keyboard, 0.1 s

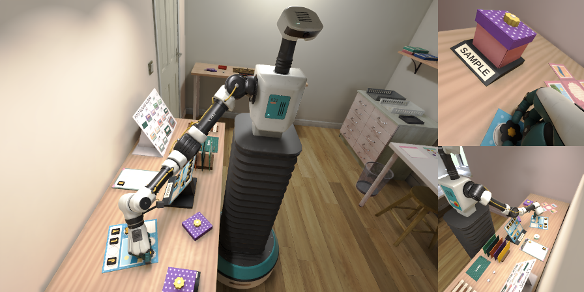R -196 876 461, 17 98 5, 26 0 -97, 16, tips 18 26 106, 17 68 109, 6 45 63, -10 43 56, -22 42 51. Base. Camera 888, 5 59 81, 100 -9 0

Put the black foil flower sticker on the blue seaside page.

> d1 f4 w2 q1 x15
